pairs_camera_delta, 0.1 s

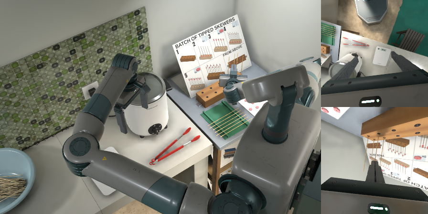R 367 -198 1984, 17 -54 83, -98 -7 16, 1. L -97 39 1480, 8 68 73, -53 65 -54, 128. Base. Camera 1518, -8 -67 -74

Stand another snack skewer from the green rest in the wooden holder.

R: position x=+1 y=+10 z=+12 grip=-1 | L: position x=+0 y=+0 z=+0 rotation rx=+0.1 ry=+0.0 rz=+0.0 | base forward=+0 left=+0 turn_left=+0.0
